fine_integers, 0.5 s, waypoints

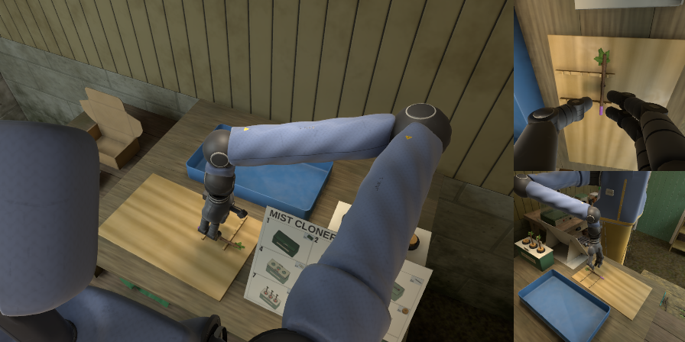R 602 17 97, 14 14 -98, -94 34 -9, 23, tips 0 -23 177, 15 22 178, -15 22 178. Base. Camera -39 -230 1068, 67 13 -74, 18 -98 -1
60165,1692,9724,-17032,24055,467,2255,0,-2323,17676,1517,2180,17847,-1517,2185,17829,0,0,0

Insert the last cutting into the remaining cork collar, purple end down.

60170,1899,3147,-17643,24739,1097,2245,0,-2362,17669,1517,2188,17842,-1517,2193,17824,2,1,-3
